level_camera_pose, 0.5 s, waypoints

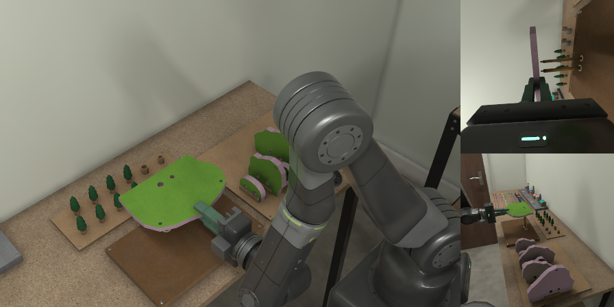R -64 819 708, -70 0 72, 0 100 0, 10. Base. Camera 972, 0 68 73, 100 1 0
R484705427430500572500600500010 B500500500

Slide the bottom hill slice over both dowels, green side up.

R484716427430501572501600500008
